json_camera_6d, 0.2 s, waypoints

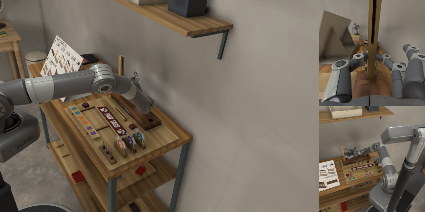R -228 -155 1592, -54 -53 65, 83 -24 50, 16, tips 0 -22 174, 30 94 176, 0 18 177, -30 99 175. Base. Camera 937, 10 -82 -57
{"arm": {"position": [-0.228, -0.155, 1.592], "rotation": [0.106, -0.812, -0.574, 0.834, -0.242, 0.496], "gripper": 0.016, "thumb": [0.000, -0.022, 0.174], "index": [0.030, 0.094, 0.176], "middle": [0.000, 0.018, 0.177], "ring": [-0.030, 0.099, 0.175]}, "base": [0.000, 0.000, 0.000]}

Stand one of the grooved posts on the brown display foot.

{"arm": {"position": [-0.229, -0.148, 1.597], "rotation": [0.106, -0.812, -0.575, 0.834, -0.242, 0.495], "gripper": 0.002, "thumb": [0.000, 0.017, 0.152], "index": [0.030, 0.095, 0.176], "middle": [0.000, -0.039, 0.135], "ring": [-0.030, 0.099, 0.175]}, "base": [0.000, 0.000, 0.000]}
